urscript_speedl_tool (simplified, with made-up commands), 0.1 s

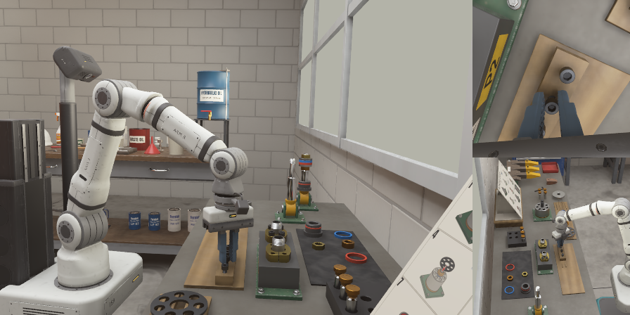R -13 343 827, 0 100 0, -90 1 -43, 15. Base. Camera 397, 0 13 99, 100 -2 0

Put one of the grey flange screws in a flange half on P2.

speedl(in_tool([-0.004, 0.006, -0.124, 0.00, 0.00, 0.00]), a=5)
rq_move(234)
set_base([0.000, 0.000, 0.00])
